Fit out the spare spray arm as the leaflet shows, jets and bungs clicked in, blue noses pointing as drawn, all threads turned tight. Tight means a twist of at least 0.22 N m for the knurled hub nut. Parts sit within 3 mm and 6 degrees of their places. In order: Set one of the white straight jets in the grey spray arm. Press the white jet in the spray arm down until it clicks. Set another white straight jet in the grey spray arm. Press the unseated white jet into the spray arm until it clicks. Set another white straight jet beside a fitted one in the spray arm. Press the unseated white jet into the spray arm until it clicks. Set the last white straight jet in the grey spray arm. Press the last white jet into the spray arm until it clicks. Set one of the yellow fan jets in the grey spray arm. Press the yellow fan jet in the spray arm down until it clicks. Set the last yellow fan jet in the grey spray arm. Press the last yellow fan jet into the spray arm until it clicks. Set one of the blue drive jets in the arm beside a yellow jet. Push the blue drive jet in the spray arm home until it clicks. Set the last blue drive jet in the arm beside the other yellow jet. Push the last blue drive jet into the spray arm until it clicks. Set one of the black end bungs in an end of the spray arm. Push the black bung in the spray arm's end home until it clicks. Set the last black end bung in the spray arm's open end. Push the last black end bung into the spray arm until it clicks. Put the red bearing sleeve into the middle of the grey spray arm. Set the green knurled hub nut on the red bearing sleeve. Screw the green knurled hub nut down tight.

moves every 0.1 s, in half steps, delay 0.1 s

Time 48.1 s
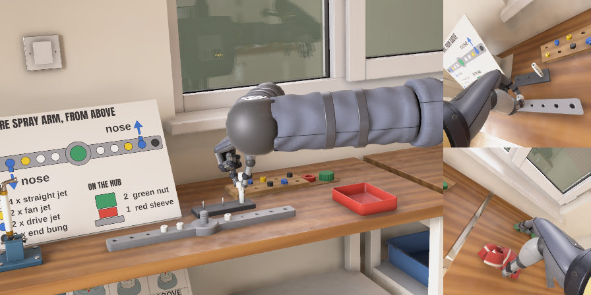C514 R664566628500600500482500598096t515488623i521606624m504606625r487607622l472604602e740551585 L503605585500600500572500431003t515466624i516440626m507455563r490457556l478458551e509552488

L499530493
L499520499
L500512500
L501508501
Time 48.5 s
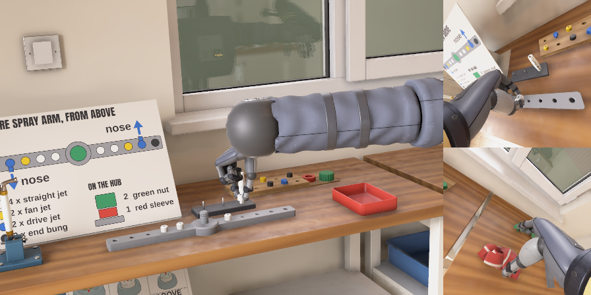C514 R664566628500600500482500598096t515488623i521606624m504606625r487607622l472604602e740551585 L503611583500600500572500431003t515466624i516440626m507455563r490457556l478458551e509552486

hold
hold
hold
L501516499
L501532499
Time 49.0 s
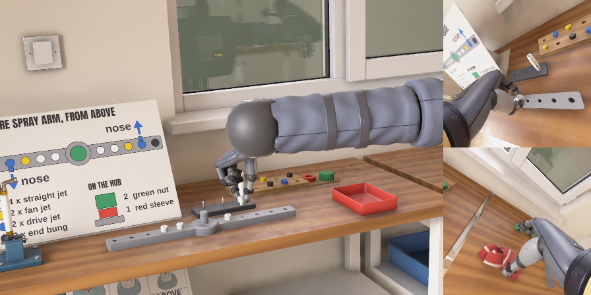C514 R664566628500600500482500598096t515488623i521606624m504606625r487607622l472604602e740551585 L503612583500600500572500431003t515466624i516440626m507455563r490457556l478458551e509552486

L501534499
L501526499
L501522499
L500518500
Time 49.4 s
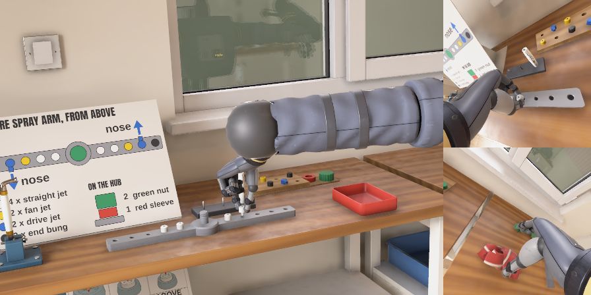C514 R664566628500600500482500598096t515488623i521606624m504606625r487607622l472604602e740551585 L504619583500600500572500431003t515466624i516440626m507455563r490457556l478458551e509553487

L500512500
hold
hold
Lt501494498i501506498
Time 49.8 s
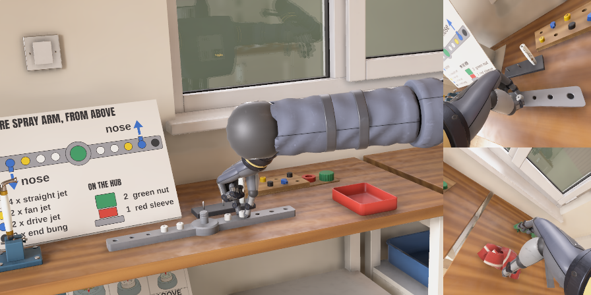C514 R664566628500600500482500598096t515488623i521606624m504606625r487607622l472604602e740551585 L504621583500600500572500431003t515466624i516440626m507455563r490457556l478458551e509554488

Lt500501500i500501500
Lt500502500i500499500
Lt500502500i500497500
Lt500503500i500496500
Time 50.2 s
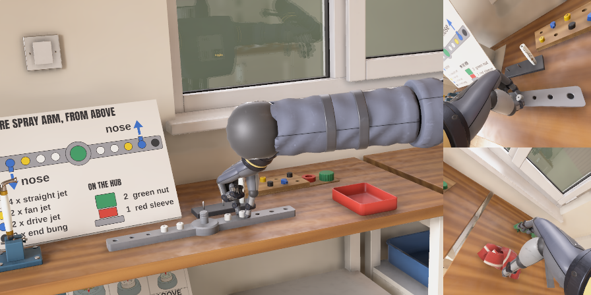C514 R664566628500600500482500598096t515488623i521606624m504606625r487607622l472604602e740551585 L504621583500600500572500431006t515468624i516439626m507455563r490457556l478458551e509554488

Lt500503500
Li499496500
hold
L500492500i499497500
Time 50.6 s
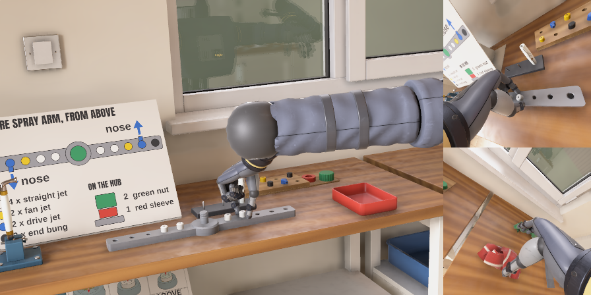C514 R664566628500600500482500598096t515488623i521606624m504606625r487607622l472604602e740551585 L504621583500600500572500431010t515471624i516436625m507455563r490457556l478458551e509554488

L500476500i500499500
L496472504i500501500m500501504r500502502l500501501
L488482508i500501500m500502507r500502506l501502505
L481492512m500502507r500500505l500501504
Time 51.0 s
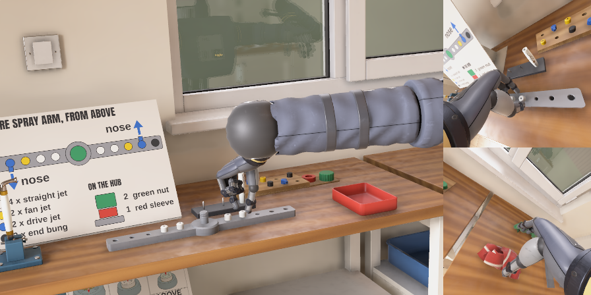C514 R664566628500600500482500598096t515488623i521606624m504606625r487607622l472604602e740551585 L503618583500600500572500431012t515471624i515434625m507455564r490458556l478459551e509553487

L478498515m500500504r500500503l500501503
L484502512m500499504r500500502l500500502
L494506506r500500502
L499510499r500500502l501500502
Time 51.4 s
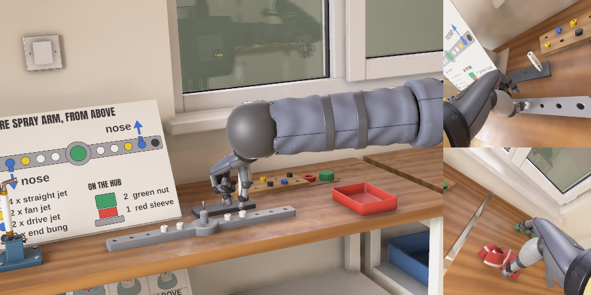C514 R664566628500600500482500598096t515488623i521606624m504606625r487607622l472604602e740551585 L499617586500600500572500431011t515471624i515434626m507457571r490459562l478460556e509553489

L497516497m499500502r500500502
L497520497r500500502l500500502
L497528497r500500502l500500502
L496534496t499502501
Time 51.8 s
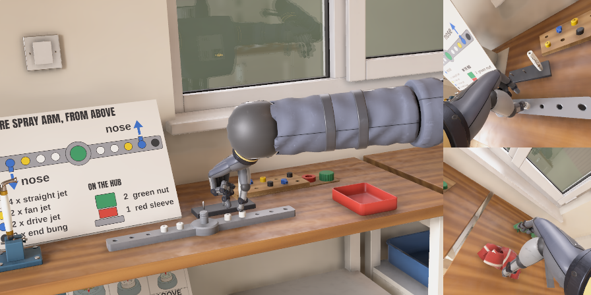C514 R664566628500600500482500598096t515488623i521606624m504606625r487607622l472604602e740551585 L499618586500600501572500431010t516470624i515434626m506457574r490459564l478460558e509554490

L493540496r500501501
L493544496
hold
Lt499502501
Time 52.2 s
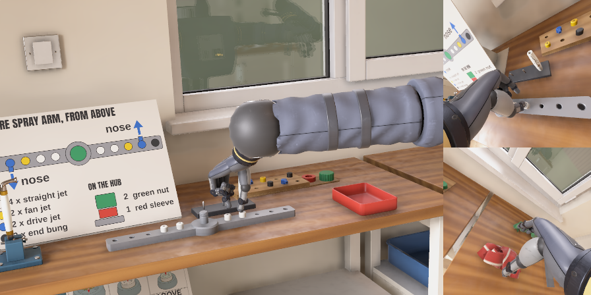C514 R665566627500600500482500598096t515488623i521606624m504606625r487607622l472604602e740551585 L499619586501600501572500431010t516471624i515434626m506457574r490460566l478460559e509554490

hold
Lt499503501l501501500
L493532496
L493510496t498503502
L490478501497502503500t498504502
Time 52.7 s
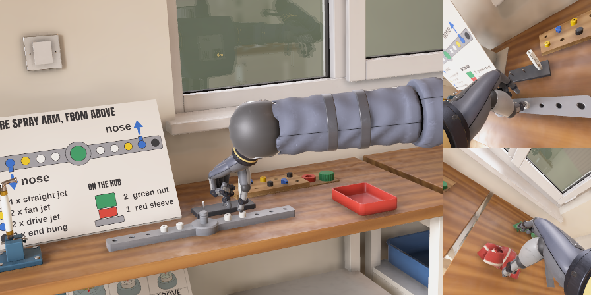C514 R664566628500600500482500598096t515488623i521606624m504606625r487607622l472604602e740551585 L499619586501600500572499431010t516470624i515434626m506457574r490460566l479461559e509554490

L488440508500504503500
L482424531501508501500t500500499e498486516
L467448564501512501500t501498499e499492554
L461476592501514501500
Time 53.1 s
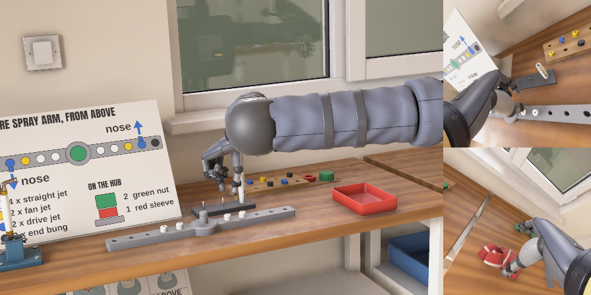C514 R664565628500600500482500598096t515488623i521606624m504606625r487607622l472604602e739550585 L495607590501600500569499428013t514473625i515434626m506457574r490460566l479461559e509552490

L463490604500514500500
L486494604500512500500
L513498601501510501500
L537502594501508501500
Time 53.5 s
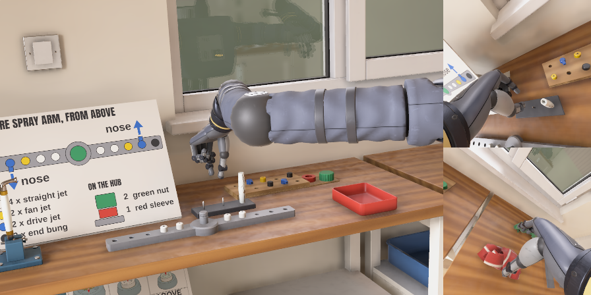C514 R663566628500600500482500598096t515488623i521606624m504606625r487607622l472604602e739551585 L489605612501600499561499421012t515472625i515434626m506457574r490460566l479461559e512553510

L555510581501506501500
L558516564501504501500
L553518544
L539518526e514502523
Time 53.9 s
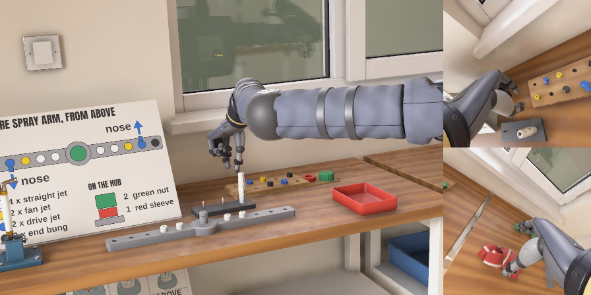C514 R664566628500600500482500598096t515488623i521606624m504606625r487607622l472604602e739551585 L500608629500600499558499419012t515472625i515434626m506457574r490460566l479461559e518556527

L521522513
L507522504500502500500
L503518500
L500512500
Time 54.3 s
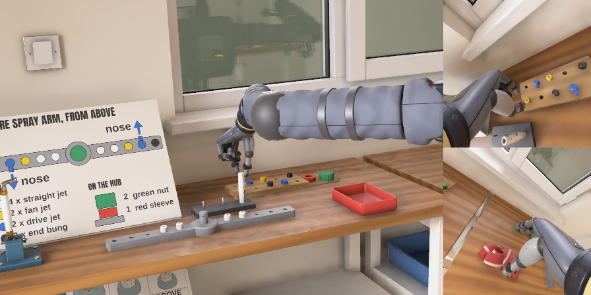C514 R664566628500600500482500598096t515488623i521606624m504606625r487607622l472604602e739551585 L504612632500600499558499418012t515472625i515434626m506457574r490460566l479461559e520557531

hold
hold
hold
L501514499
L501526499
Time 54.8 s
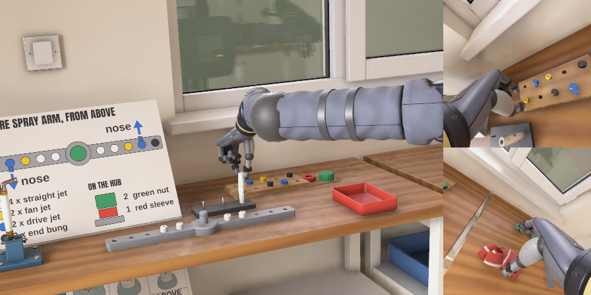C514 R664566628500600500482500598096t515488623i521606624m504606625r487607622l472604602e739551585 L504613632500600500557500418012t515472625i515434626m506457574r490460566l479461559e520557531

L503532500
L503530500
L501524499
L500520500
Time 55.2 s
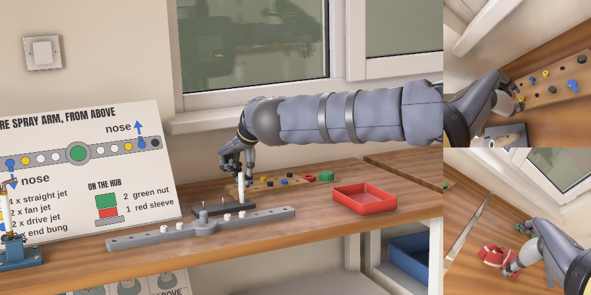C514 R664566628500600500482500598096t515488623i521606624m504606625r487607622l472604602e739551585 L505619632500600500557500418012t515472625i515434626m506457574r490460566l479461559e521560532

hold
hold
L500500500
Lt500495500i500505500
hold
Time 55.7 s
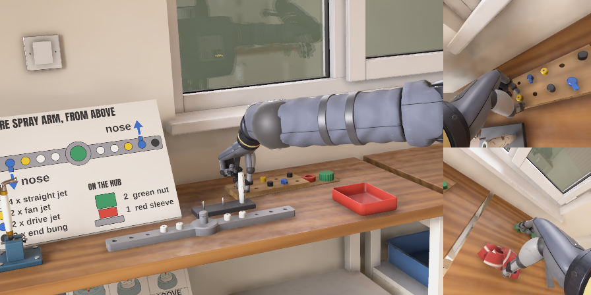C514 R664566628500600500482500598096t515488623i521606624m504606625r487607622l472604602e739551585 L505622632500600500557500418012t515472625i515434625m506457574r490460566l479461559e521561532

Lt500495500i500506500
Lt500495500i500506500
Lt500497500i500504500
Lt500496498i501505498
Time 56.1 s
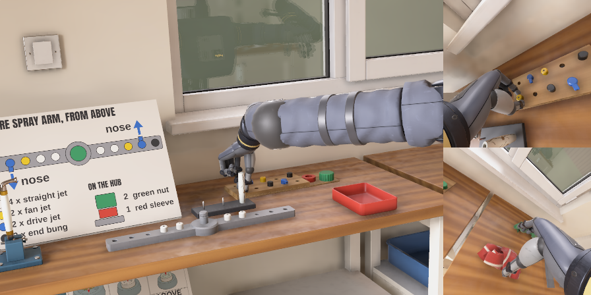C514 R664566628500600500482500598096t515488623i521606624m504606625r487607622l472604602e739551585 L505622632500600500557500418004t515467625i515439626m506456574r490460566l479461559e521561532

Lt501491497i502509497m500500497r500499498l500499498
Lt501488496i502511496r500500497l501500497
L500488500m500500497r500500497l501500497
L501468499t501488496i501512496m500500497r500500497l501500497
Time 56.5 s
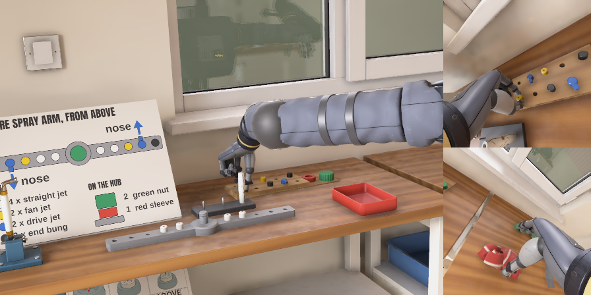C514 R664566628500600500482500598096t515488623i521606624m504606625r487607622l472604602e739551585 L505622632500600500557500418003t515467624i516441626m506456572r490460564l479461558e521561532

L496444496500498500500m500500497r500500497
L486424488500494500500m500500497r500500497l500500498e490468487
L468424472500486500500m500500497r500499497l500500498e485468476
L446446449500478500500e477474456
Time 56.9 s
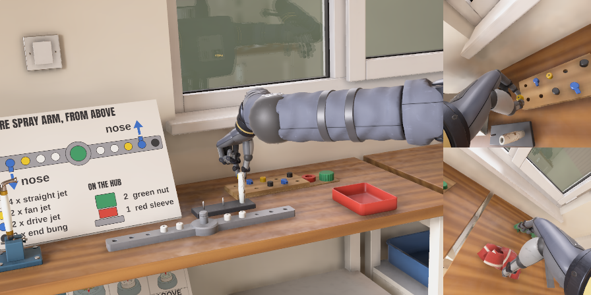C514 R664566628500600500482500598096t515488623i521606624m504606625r487607622l472604602e740551585 L503611630500600500559500419003t515466624i516441626m506456569r490460560l479461555e520557530

L430468432500474500500m500500497r500499497l500499498
L425476427500472500500
L427482426500472500500i502512496m500500497r500499498
L428488425500472500500
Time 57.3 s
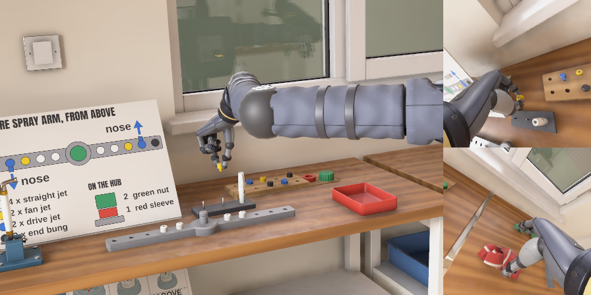C514 R664566628500600500482500598096t515488623i521606624m504606625r487607622l472604602e739551585 L490602617500600500573500432003t515466624i516441626m506456565r490459557l479460552e514553519

L431492422500470500500m500499498r500499499l500499499
L434496419500470500500
L436502418499472499500
L439506415499474499500
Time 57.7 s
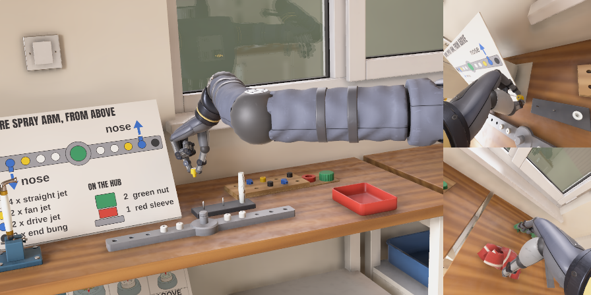C514 R664566628500600500482500598096t515488623i521606624m504606625r487607622l472604602e739551585 L475600600500600500586500450003t515466624i516441626m506455563r490458556l478459551e511552507

L441510412500474500500
L444514412500474500500
L450516415499476501500
L455520421499480501500
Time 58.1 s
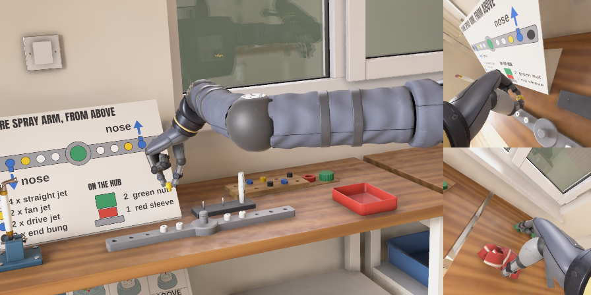C514 R664566628500600500482500598096t515488623i521606624m504606625r487607622l472604602e739551585 L462602580500600500595500468003t515466624i516441626m506455563r490458556l478459551e509552495

L464524433500486500500
L473526448500490500500
L484526466500492500500
L492526483
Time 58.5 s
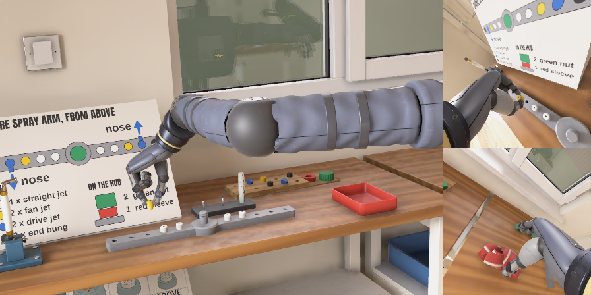C514 R664566628500600500482500598096t515488623i521606624m504606625r487607622l472604602e739551585 L454607565500600500598500480003t515466624i516441626m506455563r490458556l478459551e509552486

L497524494
L499516499
L500508500
L500504500
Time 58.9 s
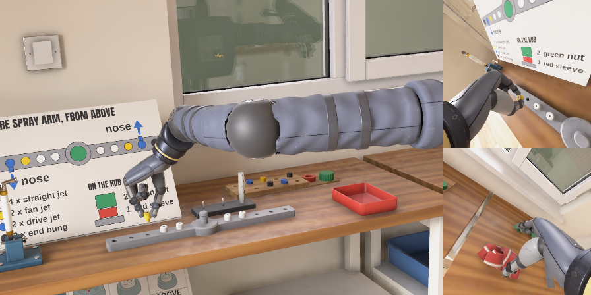C514 R664566628500600500482500598096t515488623i521606624m504606625r487607622l472604602e739551585 L452612563500600500598500481003t515466624i516441626m506455563r490458556l478459551e509552485

hold
hold
hold
L499514501
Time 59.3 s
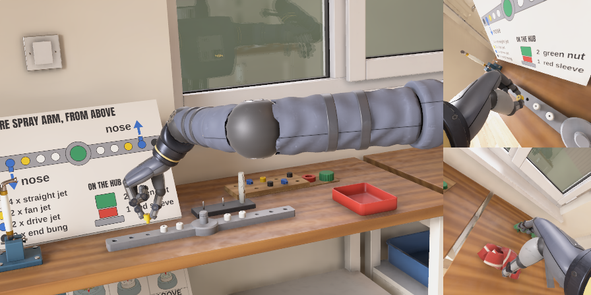C514 R664566628500600500482500598096t515488623i521606624m504606625r487607622l472604602e739551585 L452613563500600500598500481003t515466624i516441626m506455563r490458556l478459551e509552485

L497530503499500499500
L497532503
L499528501
L500522500
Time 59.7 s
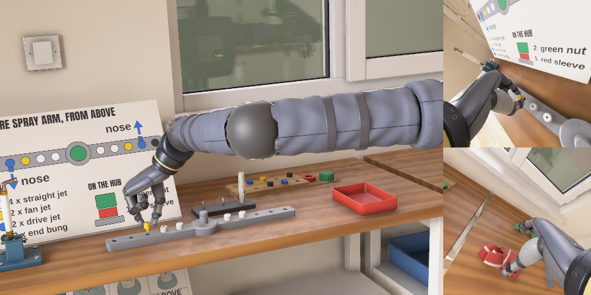C514 R664566628500600500482500598096t515488623i521606624m504606625r487607622l472604602e739551585 L452618564501600499598499481003t515466624i516441626m506455563r490458556l478459551e509553487

L500518500
hold
hold
L500502500
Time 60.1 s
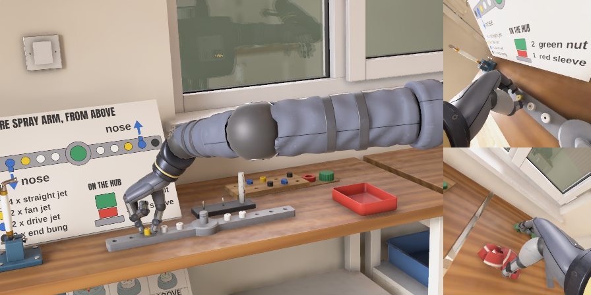C514 R664566628500600500482500598096t515488623i521606624m504606625r487607622l472604602e739551585 L452621563501600500598499481003t515466624i516441626m506455563r490458556l478459551e509554488

Lt502489497r499499500l500499500
Lt502492498i502509497
Lt500497499i500503499r500499500l501500500
Lt500501500i500499500r501501500l500501500
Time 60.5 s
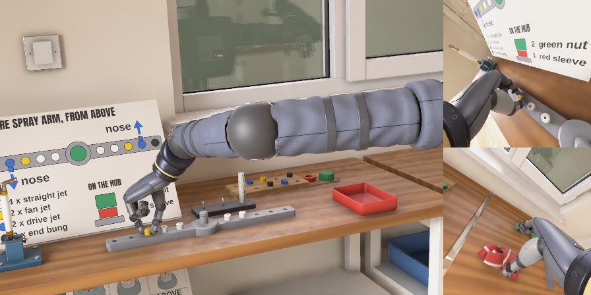C514 R664566628500600500482500598096t515488623i521606624m504606625r487607622l472604602e739551585 L452621563501600500598499481004t515467624i516441625m506455563r490457556l478458551e509554488

Lt499502500i499498500
Lt500503500i500497500
Lt500503500i499496500
Li499496500
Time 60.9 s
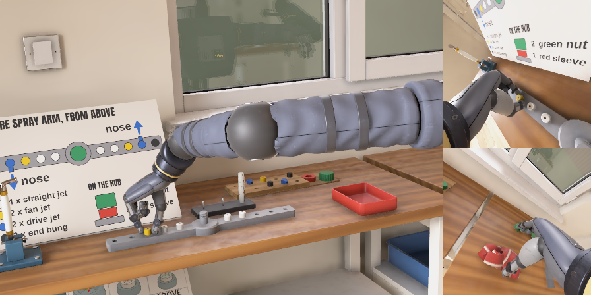C514 R664566628500600500482500598096t515488623i521606624m504606625r487607622l472604602e739551585 L452621563501600500598499481008t515470624i516439625m506455563r491458556l478459551e509554488

Lt500501500i499496500
L500498500i500497500
L500484500i500497500
L497472500m500500501r500500501l501500501
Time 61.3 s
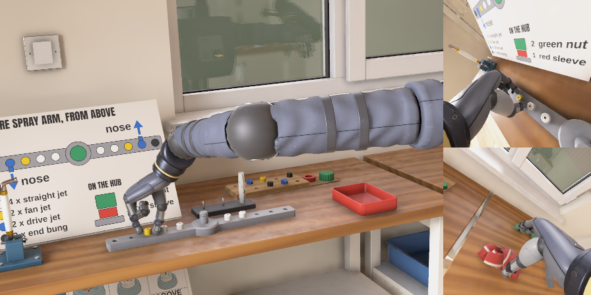C514 R664566628500600500482500598096t515488623i521606624m504606625r487607622l472604602e739551585 L452621563501600500598499481011t515471624i515435625m506455563r491458556l478459551e509554487

L490476498i500500501m500501505r500501502l501501504
L482488498i500501500m500501504r499501506l501501503e498494507
L476496501m500501507r499501504l500501505e498494510
L477502502m500500504r500500503l500501504
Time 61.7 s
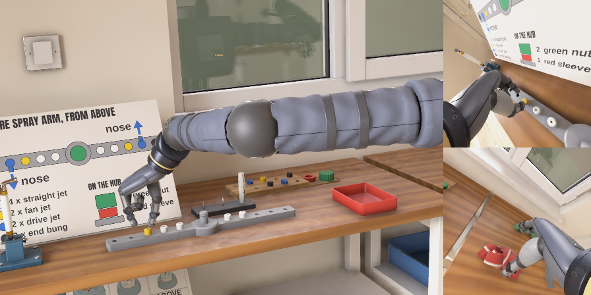C514 R664566628500600500482500598096t515488623i521606624m504606625r487607622l472604602e739551585 L449617563501600500598499481011t515471624i515434626m506456567r490460560l479460554e509553488

L487504501m500499504r500500502l500501504
L497506500m500500502r500500502
L499512499m500500502r500500502
L496516498t500501500m500500502r500500502l501500501
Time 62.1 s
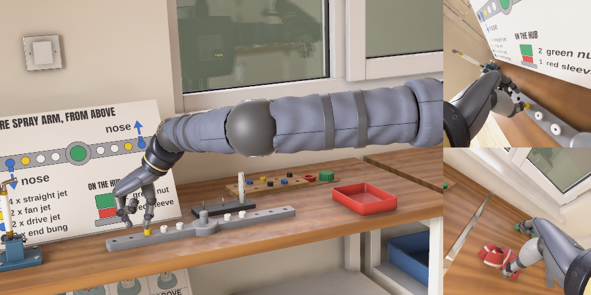C514 R664566628500600500482500598096t515488623i521606624m504606625r487607622l472604602e740551585 L446618564501600500598499481011t515471624i515434625m506456571r490460563l478461559e509553490

L496520498m500500502r500500502
L496528498m500500502r500500502
L494534500
L493538498
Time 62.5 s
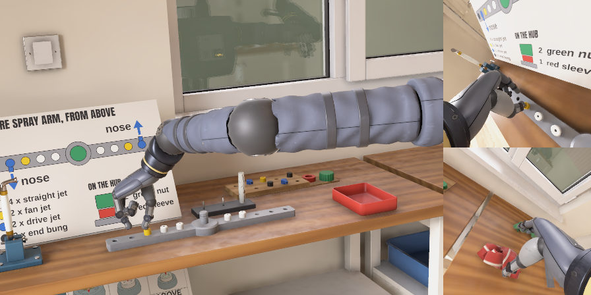C514 R665566628500600500482500598096t515488623i521606624m504606625r487607622l472604602e740551585 L446619564501600501598499482011t515471624i515434625m506456574r490460566l479461560e509553490

L493538498t501500501
hold
hold
L493518498t501500502
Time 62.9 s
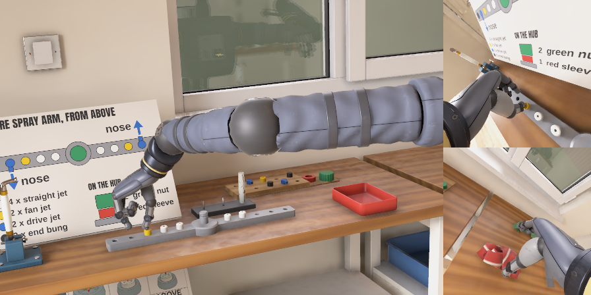C514 R665566627500600500482500598096t515488623i521606624m504606625r487607622l472604602e740551585 L446619564502600501598499481011t515472624i515434625m506456574r490460566l479461560e509554491

L496492498
L500456506t500501501
L512422516
L540428542500502503500
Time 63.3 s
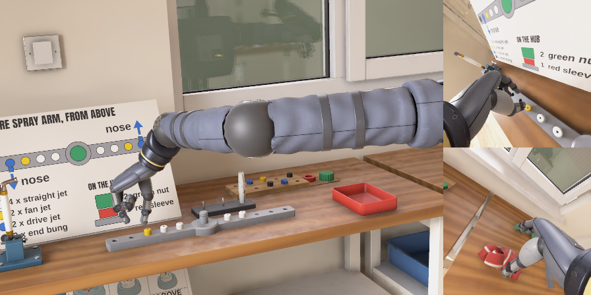C514 R663566628500600500482500598096t515488623i521606624m504606625r487607622l472604602e739551585 L446613565501600500598499482012t516472625i515434625m506456574r490460566l479461560e509553490

L560456569
L566480584499504501500t500500499
L566490584500506500500
L569492581500506500500e506496555
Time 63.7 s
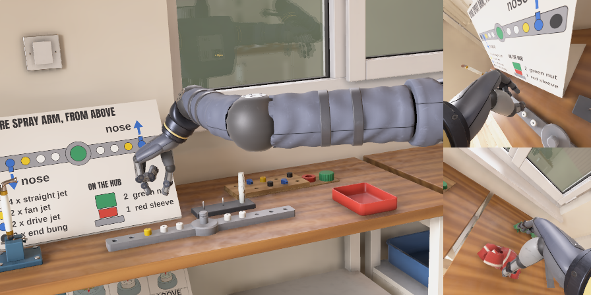C514 R664566628500600500482500598096t515488623i521606624m504606625r487607622l472604602e740551585 L458604580500600499598500479012t516472625i515434625m506456574r490460566l479461560e509552496

L573492580500508500500e508492561
L573494582500510500500
L572498581500510500500
L570502580500510500500
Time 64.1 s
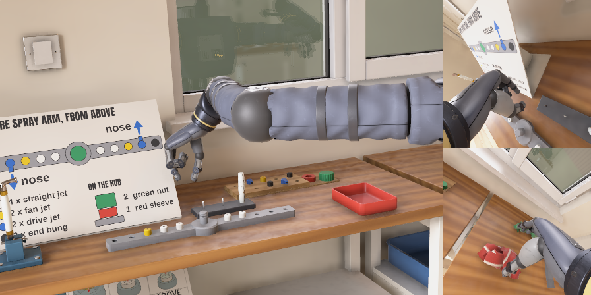C514 R664566628500600500482500598096t515488623i521606624m504606625r487607622l472604602e739551585 L474603598500600499596500473012t516472624i515434625m506456574r490460566l479461560e511552509

L570502580500512500500
L570502580500512500500
L573504580500514500500
L573506580501514499500
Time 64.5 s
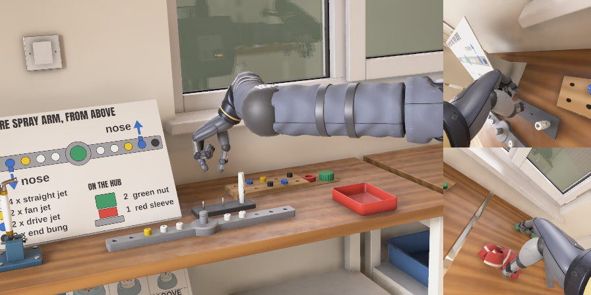C514 R664566628500600500482500598096t515488623i521606624m504606625r487607622l472604602e739551585 L489603615500600499593500465012t516472624i515434625m506456574r490460566l479461560e516553524

L570508580501516499500
L570508580500516500500e545498568
L572510578500516500500
L567510574501516501500
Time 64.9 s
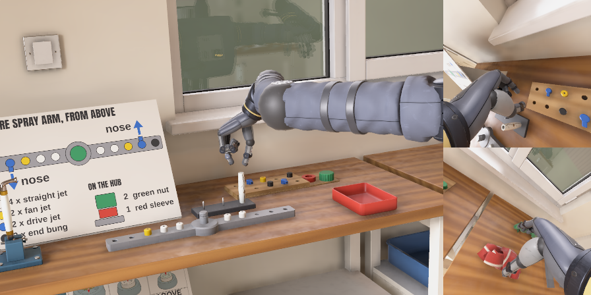C514 R664566628500600500482500598096t515488623i521606624m504606625r487607622l472604602e739551585 L505605633501600499589499454012t516472624i515434625m506456574r490460566l479461560e525554539

L562514565501514501500
L551514554501512501500
L539516541500510500500
L523520525
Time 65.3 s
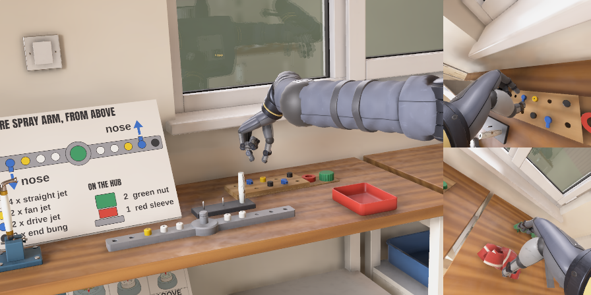C514 R664566628500600500482500598096t515488623i521606624m504606625r487607622l472604602e739551585 L517608647500600499583500445012t516472624i515434625m506456574r490460566l479461560e536555551

L511522512501502499500
L501520504
L499514499
L499506499
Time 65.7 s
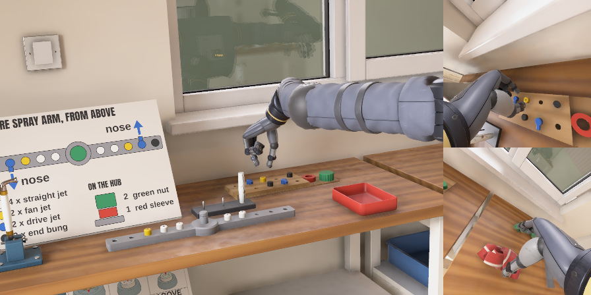C514 R664566628500600500482500598096t515488623i521606624m504606625r487607622l472604602e739551585 L519613650501600499582499443012t516472624i515434625m506456574r490460566l479461560e540558555

L500502500
hold
hold
hold
L499514499501500501500
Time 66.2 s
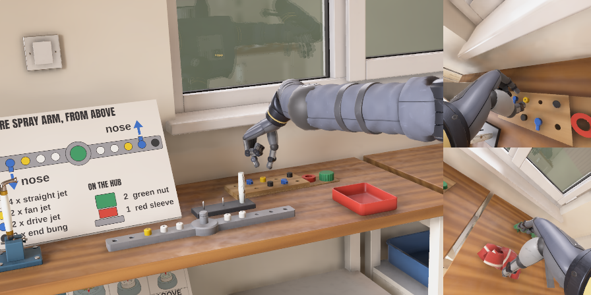C514 R664566628500600500482500598096t515488623i521606624m504606625r487607622l472604602e739551585 L519613650501600500582499443012t516472624i515434625m506456574r490460566l479461560e540558555

L499526499
L500532500
L500528503
L499524501
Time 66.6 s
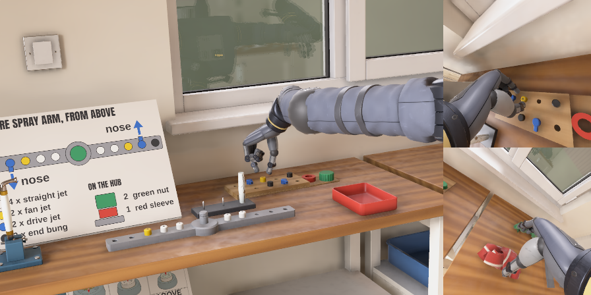C514 R664566628500600500482500598096t515488623i521606624m504606625r487607622l472604602e740551585 L519618649500600500582500443012t516472624i515434625m506456574r490460566l479461560e540560554

L499520499
hold
L500502500
hold
